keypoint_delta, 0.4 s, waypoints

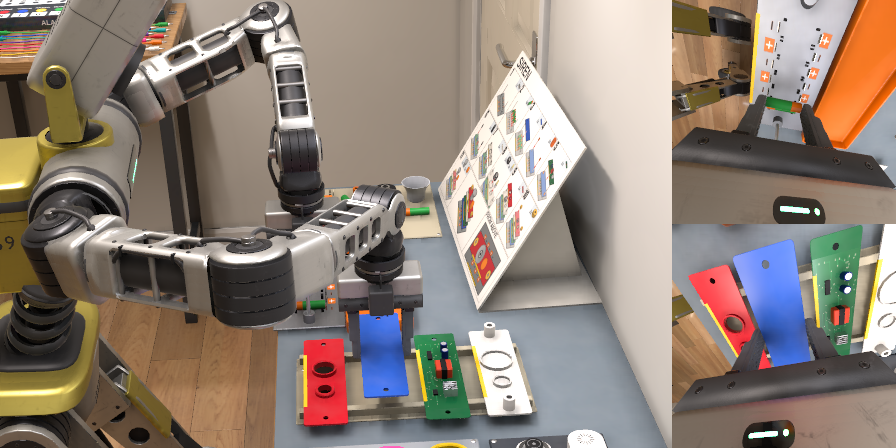R 22 854 1245, 0 100 0, 100 0 3, 57. L -84 859 1454, 0 100 0, 100 0 3, 49. Base. Camera 912, -2 47 88, 100 5 0

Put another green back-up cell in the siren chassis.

R500500500506500500494500500 L500517501493501500507501500 B500500500
